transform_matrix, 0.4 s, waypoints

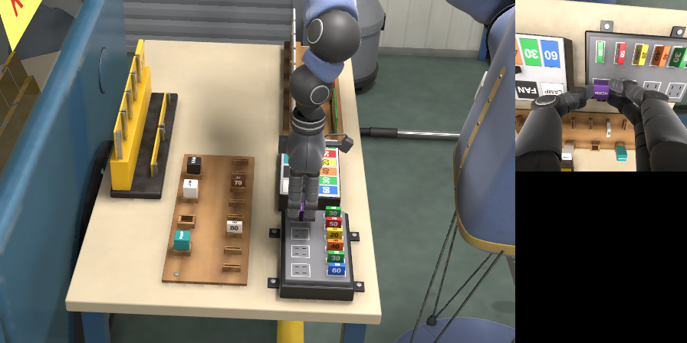R 481 231 71, 1 1 -100, -13 99 1, 21, tips 0 -22 175, 15 21 177, -15 21 177. Camera 387 1488 1067, 11 -80 -59, -99 -16 3
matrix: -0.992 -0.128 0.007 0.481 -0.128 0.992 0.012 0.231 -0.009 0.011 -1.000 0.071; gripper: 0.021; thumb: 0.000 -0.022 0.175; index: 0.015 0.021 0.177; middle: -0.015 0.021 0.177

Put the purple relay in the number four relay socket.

matrix: -0.992 -0.127 0.005 0.481 -0.127 0.992 0.005 0.230 -0.005 0.004 -1.000 0.073; gripper: 0.006; thumb: 0.000 0.010 0.159; index: 0.015 -0.004 0.167; middle: -0.015 -0.006 0.166
